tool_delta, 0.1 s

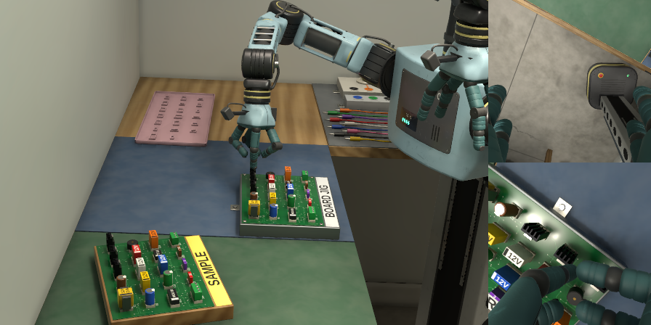R 53 671 1517, 0 97 -25, -58 21 79, 0, tips 1 1 132, 19 13 106, -19 13 105, -19 -13 106. L 355 401 1083, 0 100 0, -44 0 90, 112, tips 19 66 131, 19 -66 131, -19 -66 131, -19 66 131. Base. Camera 755, 2 40 91, 100 -5 0

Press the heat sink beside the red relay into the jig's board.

R503495514500501500500t500501500i500500500m500500500r500501499 L500500500 B500500500
